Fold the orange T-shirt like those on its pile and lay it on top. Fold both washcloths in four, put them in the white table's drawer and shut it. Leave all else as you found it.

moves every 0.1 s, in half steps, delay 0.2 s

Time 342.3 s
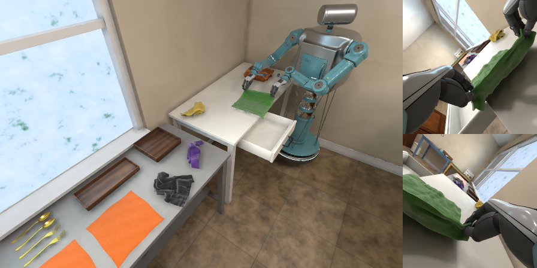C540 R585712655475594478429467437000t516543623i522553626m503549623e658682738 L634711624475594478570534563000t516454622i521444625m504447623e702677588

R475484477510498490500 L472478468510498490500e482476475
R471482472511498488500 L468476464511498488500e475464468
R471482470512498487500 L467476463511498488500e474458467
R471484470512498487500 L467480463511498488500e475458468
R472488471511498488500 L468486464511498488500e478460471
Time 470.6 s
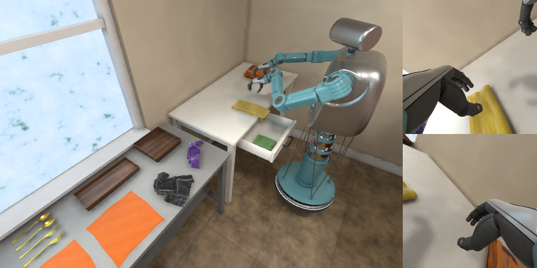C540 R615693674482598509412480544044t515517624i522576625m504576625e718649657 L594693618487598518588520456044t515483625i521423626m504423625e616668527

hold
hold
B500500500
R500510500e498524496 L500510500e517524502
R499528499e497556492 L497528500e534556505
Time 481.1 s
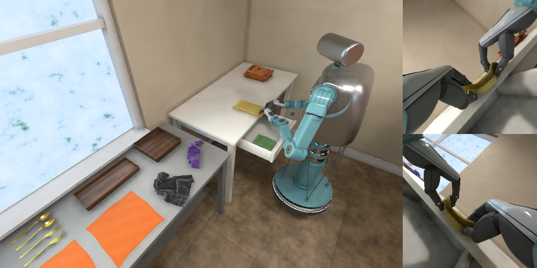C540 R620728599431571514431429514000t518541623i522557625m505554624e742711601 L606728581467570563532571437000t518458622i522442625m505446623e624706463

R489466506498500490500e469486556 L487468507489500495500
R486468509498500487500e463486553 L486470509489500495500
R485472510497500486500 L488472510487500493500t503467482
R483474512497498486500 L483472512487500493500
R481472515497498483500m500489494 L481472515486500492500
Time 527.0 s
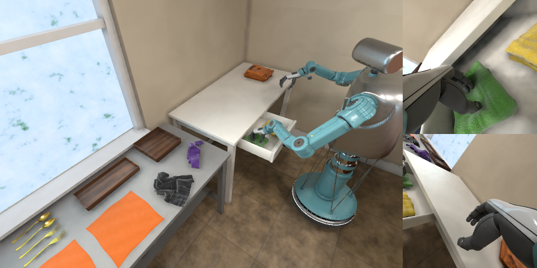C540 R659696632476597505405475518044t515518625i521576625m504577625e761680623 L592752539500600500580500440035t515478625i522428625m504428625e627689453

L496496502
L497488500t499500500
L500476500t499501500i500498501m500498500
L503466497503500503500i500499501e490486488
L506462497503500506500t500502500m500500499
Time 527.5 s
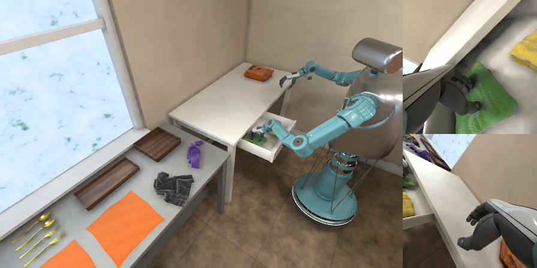C540 R659696632476597505405475518044t515518625i521576625m504577625e761680623 L590750540500600500580500440036t515478624i522427625m504427626e626688455

L506468494503500506500i500501499
L508476494506500506500t500502500i500500499
L515488487506500508500m500499500
L525496482507500510500t500502500i500498500m500498500
L533500477509500511500
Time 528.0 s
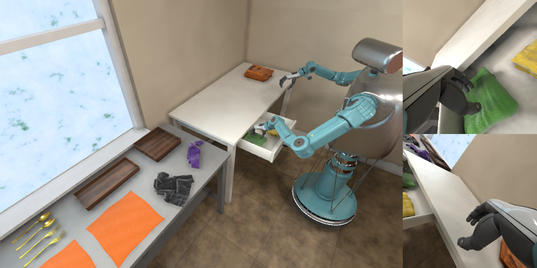C540 R659696632476597505405475518044t515518625i521576625m504577625e761680623 L592742539494600504580507440038t515480624i522426625m504426625e625686450

L538502472509500511500t500502500i500498500m500498500
L532502475507500510500
L525500482504500507500
L512500490
L503500497501500501500
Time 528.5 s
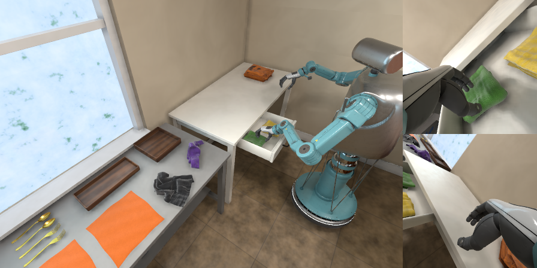C540 R659696632476597505405475518044t515518625i521576625m504577625e761680623 L600742533485598511578519441043t515482624i522424625m504424625e630688441

L500502500
hold
hold
L500506500
L501514499
L501526499
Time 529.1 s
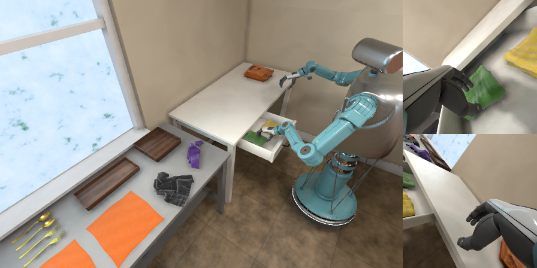C540 R659696632476597505405475519044t515518625i521576625m504577625e761680623 L601742532484598512578520441043t514482624i522424625m504423625e631688439

L501534499
L503536497e506508506
L503534497
L501528499
L501520499
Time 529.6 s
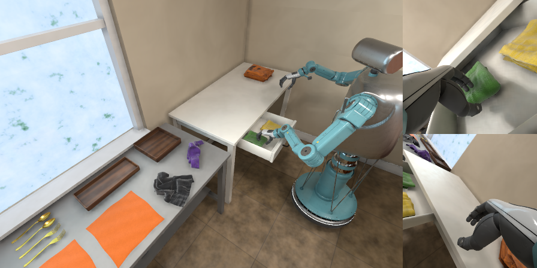C540 R659696632476597505405475518044t515518625i521576625m504577625e761680623 L601749531484598512578520441043t514482624i522424625m504423625e633691439

L501510499
Li499500500
hold
Lt501499500i500502500m500503500
Lt501494500i500503500m500502500
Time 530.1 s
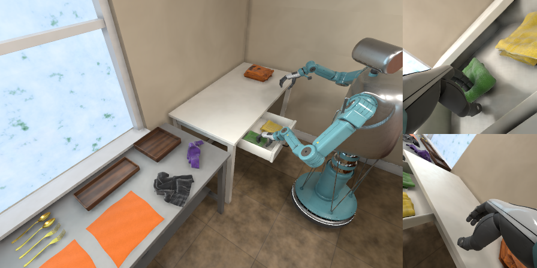C540 R659696632476597505405475518044t515518625i521576625m504577625e761680623 L602754531484598512578520441044t515482624i521423625m504423625e634692440

Lt500499500i500502500
Lt500494499i500504499m500502499
Lt500499500i500502500m500503500
Lt500498500m500501500
Lt501489498i500507499m500504499
Lt500499500i500501500m500501500
Lt500492499i500506499m500503500
Lt501484495i499513497m500507499
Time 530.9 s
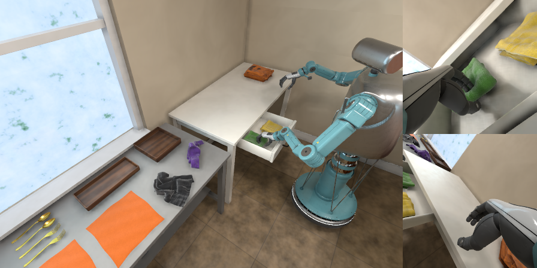C540 R659696632476597505405475518044t515518625i521576625m504577625e761680623 L602754531484598512578520441033t515475624i521427625m504426625e634692440

Lt503472489i499520494m500511497
Lt503472487i499521493m501512496
Lt503480491m501509498
Lt503482492i500516495
Lt503479490i500519494m500508498
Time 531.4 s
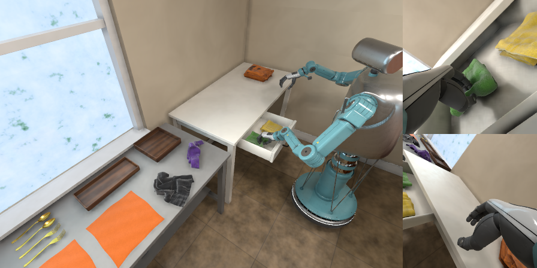C540 R659696632476597505405475518044t515518625i521576625m504577625e761680623 L602753531484598512578520441007t516458619i521437623m504435623e634692440

Lm500509497
Lt503477489i499520492m500510497
Lt503476488i498520492m500510497
Lt503474487i498521491m500511496
L500502500t503473486i498523491m500511496
L500502500t503472485i498524490m500512496
hold
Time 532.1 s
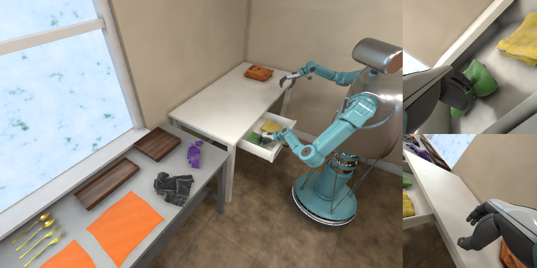C540 R659696632476597505405475518044t515518625i521576625m504577625e761680623 L602753531484598512578520441005t517458621i523439624m504438624e634692440

L501502501t502470484m501512495
Li501525489
hold
hold
Lt504469483m500512495
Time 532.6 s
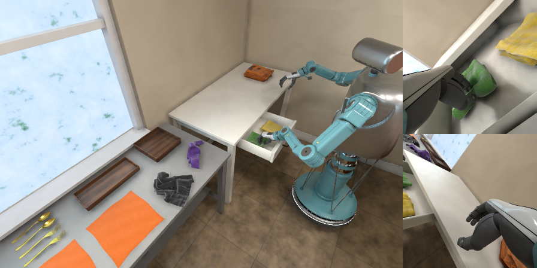C540 R659696632476597505405475518044t515518625i521576625m504577625e761680623 L602753531484598512578520441004t516458621i521439625m505440624e634692440

hold
Li496525489
hold
hold
Lt504468482i497526488m500512494
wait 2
Lm500513494
L499500501
L499498501
L499494501499500499500t503467482
L497488503
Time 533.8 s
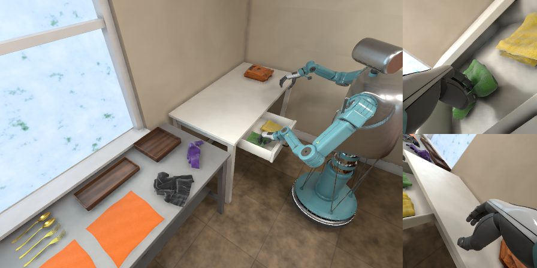C540 R659696632476597505405475518044t515518625i521576625m504577625e761680623 L602753531484598512578520441003t517459622i523440625m504441624e634692440

L496482504499500499500
L494476503499500499500
L494474503500500497500i496527487
L493472504498500496500m501513494
L494472503497500497500
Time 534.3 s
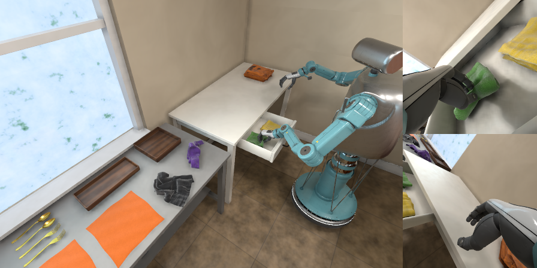C540 R659696632476597505405475518044t515518625i521576625m504577625e761680623 L601749532485598511579518441003t517459622i523440625m503441625e632690440

L496474502497500497500t504467481
L496472502497500497500
L494470503496500496500
L494468503497500494500
L496466502496500493500
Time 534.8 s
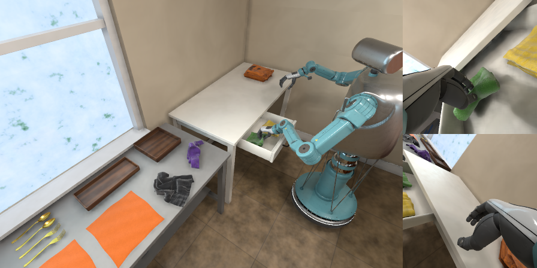C540 R659696632476597505405475518044t515518625i521576625m504577625e761680623 L600741532488599508579514441003t517459622i522440625m503442625e629687440

L496462502494500492500t504466481e478476509
L496460502493500490500
L496458502491500489500
L494456503491500489500
L494458503491500489500
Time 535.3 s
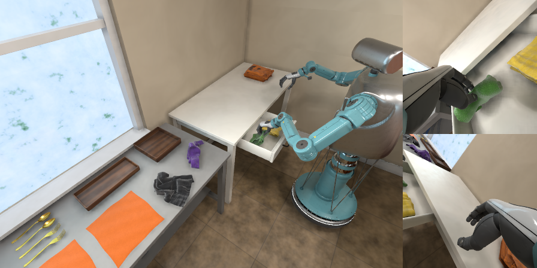C540 R658696632476597505405476519044t515518625i521576625m504577625e761680623 L599731532496600503580505440003t517459623i522440625m503442625e624682442

L494460500491500489500
L494462500491500489500
L496464502493500490500
L497468503494500492500
L497474503494500492500
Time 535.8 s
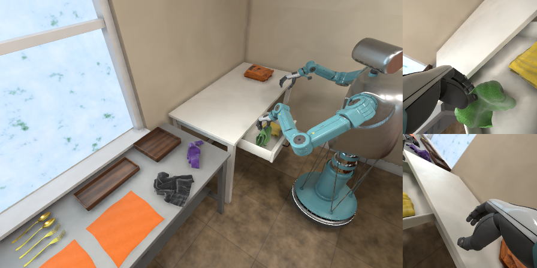C540 R659696632476597505405475518044t515518625i521576625m504577625e761680623 L598720532506600495580492440003t516459623i522440625m503442624e620677446

L497480500496500493500
L497486500t504465480
L499494499499500499500m501512494
L500498500
hold
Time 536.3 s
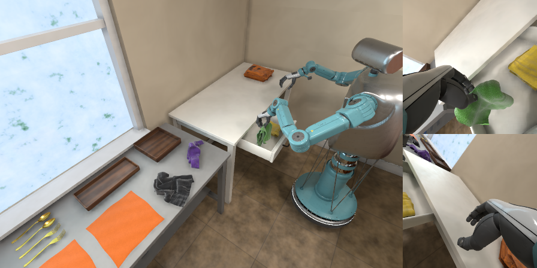C540 R659696632476597505405475518044t515518625i521576625m504577625e761680623 L597715533512599491579486440003t516460623i522441625m503443624e617674450

hold
hold
hold
hold
hold
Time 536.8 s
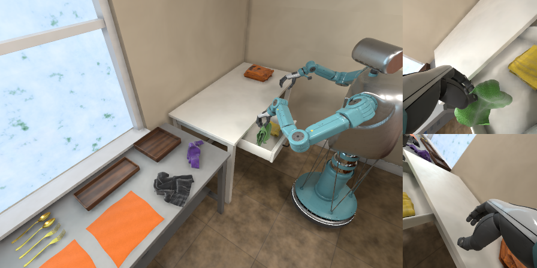C540 R659696632476597505405475518044t515518625i521576625m504577625e761680623 L597715533512599491579485440003t516460623i522441625m503443624e617674450

hold
hold
hold
hold
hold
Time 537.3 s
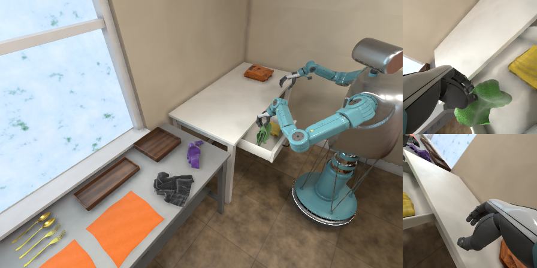C540 R659696632476597505405475518044t515518625i521576625m504577625e761680623 L597715533512599491579485440003t516460623i522441625m503443624e617674450

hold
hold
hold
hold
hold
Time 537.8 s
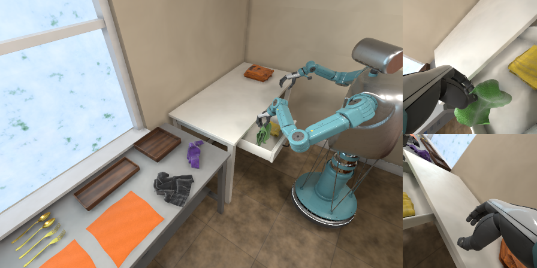C540 R659696632476597505405475518044t515518625i521576625m504577625e761680623 L597715533512599491579485440003t516460623i522441625m503443624e617674450

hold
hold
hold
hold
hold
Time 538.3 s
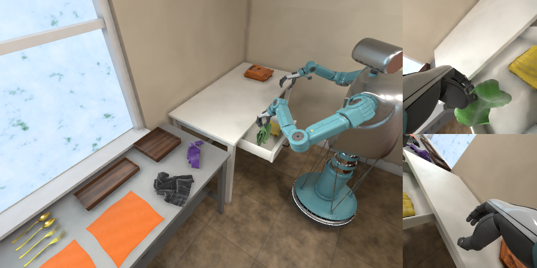C540 R659696632476597505405475518044t515518625i521576625m504577625e761680623 L597715533512599491579485440003t516460623i522441625m503443624e617674450

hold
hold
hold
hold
L500500500499502499500
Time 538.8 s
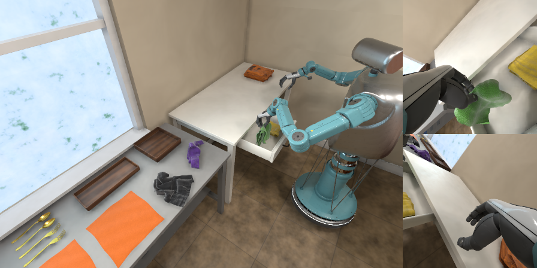C540 R659696632476597505405475518044t515518625i521576625m504577625e761680623 L597715533512599491579485440003t516460623i522441625m503443624e617674450

L500498500499506499500
L500498500499510499500
L500498500497514497500i498527487
L500500500497520497500
L503500500494526497500
